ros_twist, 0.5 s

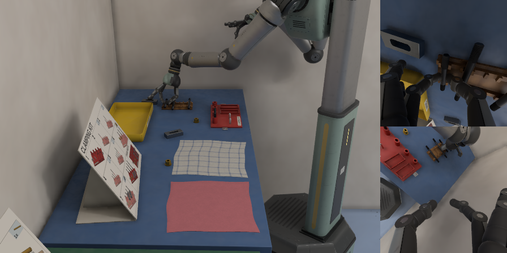R 429 6 1157, 50 33 -80, 86 -6 51, 24, tips 0 -22 145, 23 103 129, 0 20 147, -23 100 131. L 644 338 870, 4 38 -92, -76 -59 -27, 5, tips 0 12 144, 23 -79 145, 0 -10 146, -23 -88 141. Base. Camera -770 1794 1699, 59 -68 -43, -76 -65 -2

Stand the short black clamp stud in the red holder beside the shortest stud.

right_twist: {linear: {x: 0.000, y: 0.000, z: 0.000}, angular: {x: 0.00, y: 0.00, z: 0.00}}
right_gripper: {position: 0.025}
right_thumb: {thumb_x: 0.000, thumb_y: 0.000, thumb_z: 0.000}
right_index: {index_x: 0.000, index_y: 0.000, index_z: 0.000}
right_middle: {middle_x: 0.000, middle_y: 0.000, middle_z: 0.000}
right_ring: {ring_x: 0.000, ring_y: 0.000, ring_z: 0.000}
left_twist: {linear: {x: -0.014, y: -0.006, z: 0.063}, angular: {x: -0.07, y: -0.37, z: 0.10}}
left_gripper: {position: 0.000}
left_thumb: {thumb_x: 0.000, thumb_y: 0.000, thumb_z: 0.000}
left_index: {index_x: 0.000, index_y: 0.000, index_z: 0.000}
left_middle: {middle_x: 0.000, middle_y: 0.000, middle_z: 0.000}
left_ring: {ring_x: 0.000, ring_y: 0.000, ring_z: 0.000}
cmd_vel: {linear: {x: 0.000, y: 0.000}, angular: {z: 0.000}}
